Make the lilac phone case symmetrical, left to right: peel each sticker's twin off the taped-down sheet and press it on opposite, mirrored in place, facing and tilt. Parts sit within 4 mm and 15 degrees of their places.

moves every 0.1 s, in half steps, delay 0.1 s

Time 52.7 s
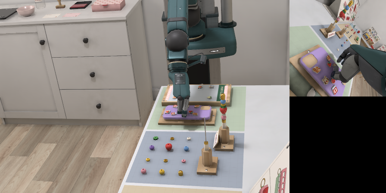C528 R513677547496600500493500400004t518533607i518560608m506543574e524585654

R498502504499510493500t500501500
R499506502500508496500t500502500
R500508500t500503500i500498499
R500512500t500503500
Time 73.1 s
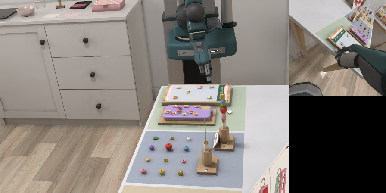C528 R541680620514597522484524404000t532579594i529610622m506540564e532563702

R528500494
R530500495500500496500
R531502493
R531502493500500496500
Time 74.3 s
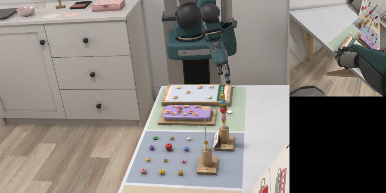C528 R557680617517596523491524403000t532579594i529610622m506540564e535563697

hold
hold
hold
hold
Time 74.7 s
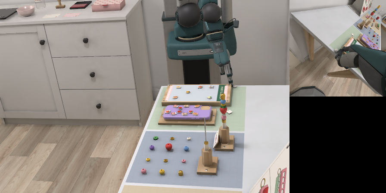C528 R558680616517596523492524403000t532579594i529610622m506540564e535563696

hold
R498484504
R495470507496502498500
R494466509488502497500
R497470507482502497500
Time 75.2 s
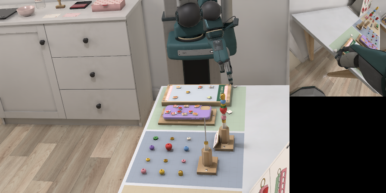C528 R558676617517596521491522403000t532579594i529610622m506540564e534562702

R498474506482500497500
R498480506484500496500
R499490502
R500496500
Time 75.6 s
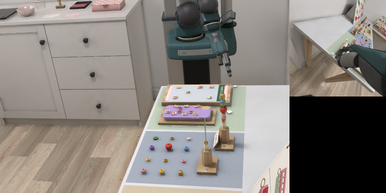C528 R557671618520598509491511401000t532579594i529610622m506540564e532562710

R500500500500500500500
hold
hold
hold
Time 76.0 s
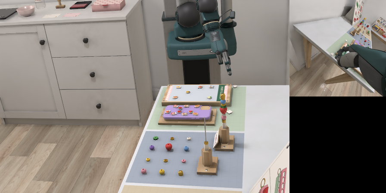C528 R557671618520598508491510401000t532579594i529610622m506540564e532562710

Rt500493508i498500500m500500501
Rt498473523i494499502m500501503
Rt490438531i491497502m500501505
Rt486428522i490496502m500503508
Rt486438507i493496501m500502507
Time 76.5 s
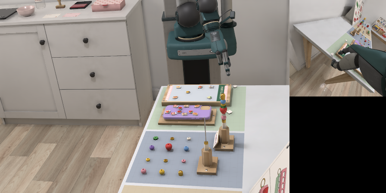C528 R557671618520598508491510401033t525525626i520606624m506542569e532562710

Rt491463497i496500500
Rt495482496m500501502
hold
Rt499507500i499495501
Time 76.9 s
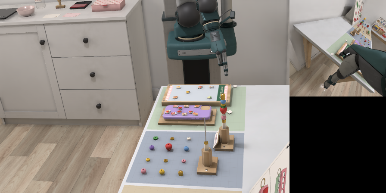C528 R557671618520598508491510401070t515489623i516604624m506543574e532562710

R502500496499496502500t500512501i500487501
R504500491497492503500t500513501i500488501
R505498487495488507500t500510496i500492498
R503498486494486509500t500511490i500491489
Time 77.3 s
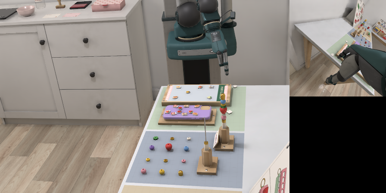C528 R558671616517598508496508400049t515503624i515590625m506544574e533562708

R504500484492482510500t500512483i500488483
R507500483491480511500t501509486i501490485
R509500484491478511500t501511491i501491492
R508498486490476513500t501511497i501490498
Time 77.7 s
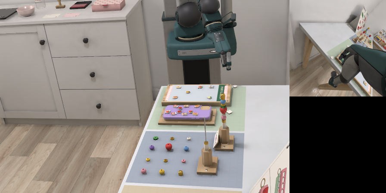C528 R559671612507600503512502401025t517519607i516574608m506544574e533562706

R506498485490476515500t501511499i501489499
R506498485488476514500t499500499i500499499
R505500487488476514500t500500499i500499499m501500497
R507500488490478515500t501503500i501497500m501500500
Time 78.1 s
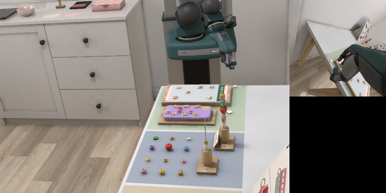C528 R559671609498600496527497404018t516524606i517569607m506544573e534562704

R507500488490478515500t500497500i500497500m500500501
R507500488490478515500t500500499i501494499m500500499
R506500490490478515500t500501500i499500500m500500501
R505500489487478516500t500503500i500499500m500500499
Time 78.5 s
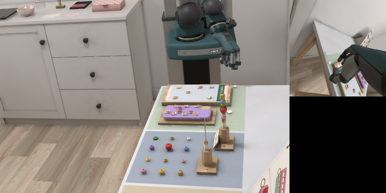C528 R560671607488598487543494410014t517525606i518564607m506543573e534563702

R505500489487478516500t501503501m500500502
R507502488489478517500t500501500i500498500m500500501
R507502488489478517500t500503499i500496499m500500498
R506502490487478516500t500501500i500499500m499500500
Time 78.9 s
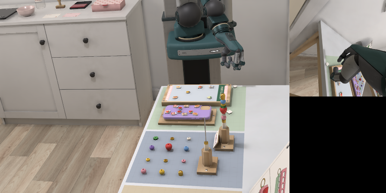C528 R561671604480595476558492419011t517528606i518563607m507543573e535563700

R506502490487478516500t500501500i500501500m500500501
R506504490489480517500
R505506487489480517500
R505508489487480516500
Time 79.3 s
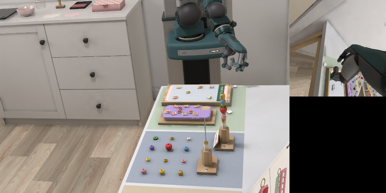C528 R562671601473589464570493429010t517529606i518564607m506543574e536563698

R506512491486480518500
R505514493486480518500
R504516495489482517500
R503516499490484515500
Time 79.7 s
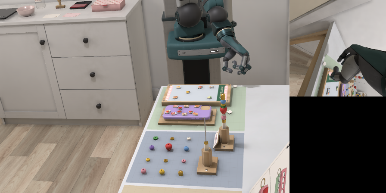C528 R563674599468582452580497441010t517529606i518564607m507543574e537564695

R502516501491488511500
R499516502492490510500
R500516500495492507500
R500514500
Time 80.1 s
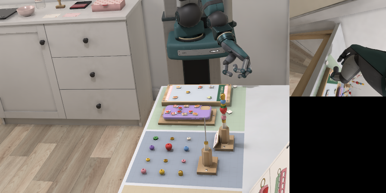C528 R563677598466576445585500447010t517529606i518564607m507543574e538565691

R500510500499498502500
hold
hold
hold
R500512500
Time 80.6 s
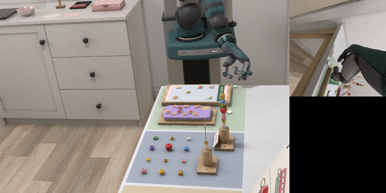C528 R563678598466576444585500448010t517529606i518564607m507543574e539565690

R498524499
R498532499
R500530500
R500524500
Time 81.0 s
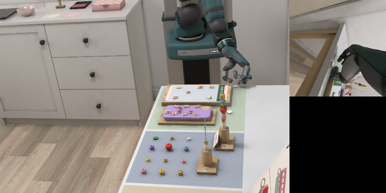C528 R563684598466576445585500448010t517529606i518564607m507543574e540567685

R500516500
hold
R500502500
Rt500505501i500496501
hold
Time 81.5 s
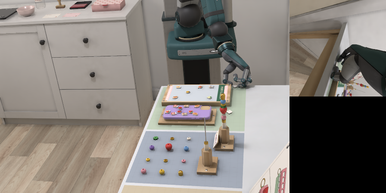C528 R563686598466576444585500448009t517529606i518564607m507543574e541567683

Rt501504500
R498504499500500500500t501502500i501495500
Rt501502500i501495500
hold
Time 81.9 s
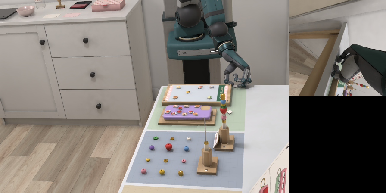C528 R563685598466576444585500448003t517534606i518560608m507543574e541567683

R499504502t500498500i500499500
Rt500500499i500498499m500500498
Rt501502498i501497498m500500497
Rm500500497
Rt501503499i501497499m500500497
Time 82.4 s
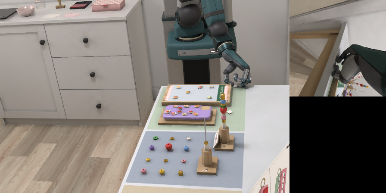C528 R563685598466576444585500448002t517534606i519559607m507543571e541567683

Rm500500497
Rm500500497
R497502501m500500497
R497490501
R499478502m500500497
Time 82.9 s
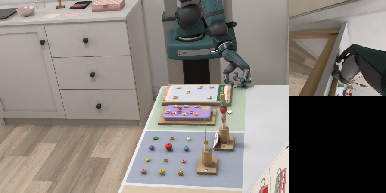C528 R563685598466576444585500448002t518534606i519559607m507543567e541567684

R500468500501506492500i500497499m500501498
R499466497504514484500t500502499i499498499m500501499
R495468496506518481500m500500501
R491472496506520479500m500500502
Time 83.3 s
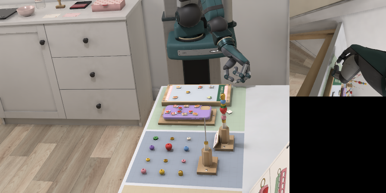C528 R563679598468579448582495442003t518534606i518558607m507544565e539565690

R487480495506522479500
R484486491506524479500
R482490491506524479500
R482494491505524478500
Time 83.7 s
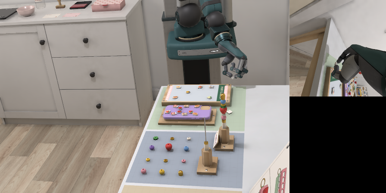C528 R560676597473586457570486430003t518534606i518558607m507544567e537564692

R480496492505524478500
R480498492505524478500
R481498492504522480500
R481500492504522480500
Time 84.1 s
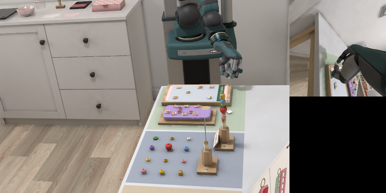C528 R557675596481591464554479418003t518534606i518558607m507544567e536564692

R481500492505522478500
R481500492505524478500
R481500492505524478500
R483500493505522478500
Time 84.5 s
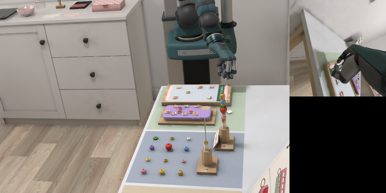C528 R554675595490595470536475410003t518534606i518558607m507544567e535565691

R483500493502522479500
R483500493502522479500
R483500493503524477500
R481500494503524477500
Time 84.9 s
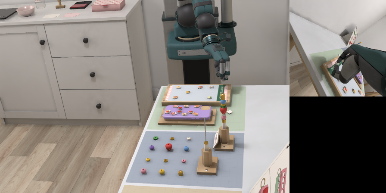C528 R551675593501596473517473405003t518534606i518558607m507544567e535565690

R481500494502522479500
R483502495502522479500
R483502493502522479500
R483500493503522477500
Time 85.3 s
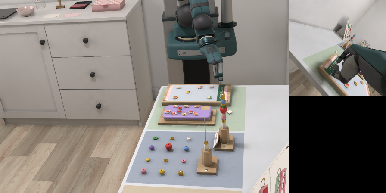C528 R548675592512596474497474404003t518534606i518558607m507544567e534565689

R483500493503522477500
R483500495500522478500
R481502494500522478500
R481502494500522478500
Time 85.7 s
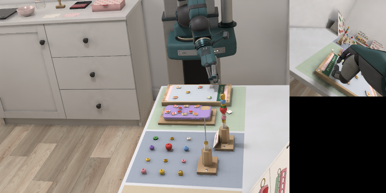C528 R545675591523593472477477405003t518534606i518558607m507544567e533565688

R483502493502522479500
R481502494503522477500
R481500494500524478500
R481500494500522478500
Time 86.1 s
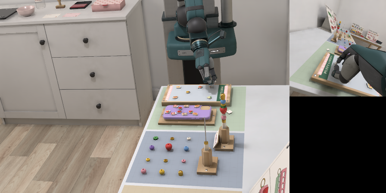C528 R542676589533589469459484410003t518534606i518558607m507544567e532566687

R481502494500522478500
R480502492500522478500
R478502491500522478500
R478500491499522480500
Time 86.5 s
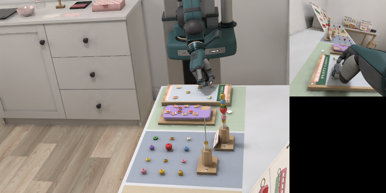C528 R539676588541583463443492418003t518534606i518558607m507544567e531566685

R475500492499522480500
R475502492497520481500
R484504496493516486500
R494504500489512489500
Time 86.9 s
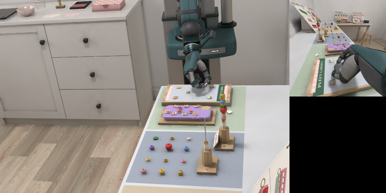C528 R535676585547576455431499427003t518534606i518558607m507544567e530567683

R497504501487510490500
R497504501485508490500
R499504502485508490500
R499504502486508488500
